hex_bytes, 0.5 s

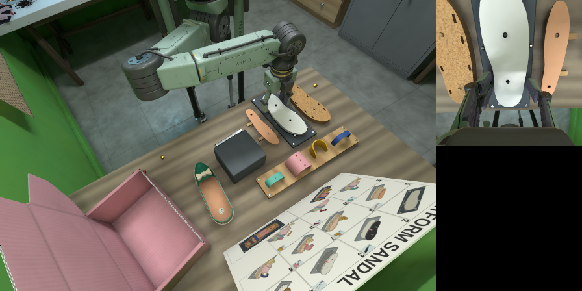R 136 606 485, 0 100 0, -89 0 -46, 68. Base. Camera 1441, -9 88 47, 99 11 0

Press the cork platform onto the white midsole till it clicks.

8666CD6858098027714B6800800800
